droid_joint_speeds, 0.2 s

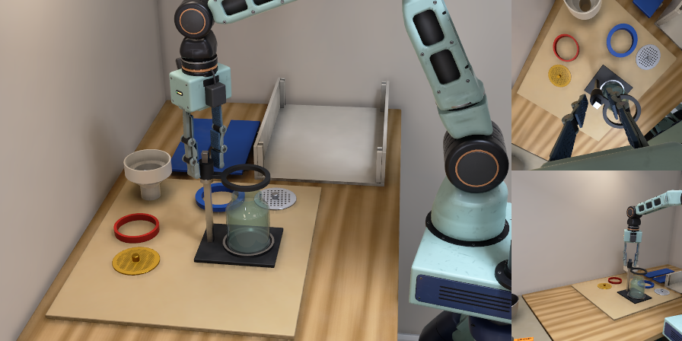R joints -12 18 1 93 0 69 39, 502 106 196, 0 1 -100, -45 -89 -1, 44. Torso joints 318. Camera -86 1321 913, 33 -81 -48, -93 -36 -3

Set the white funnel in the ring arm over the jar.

[0.00, -0.05, 0.00, -0.14, 0.00, 0.19, 0.00, 0.68, 0.000]
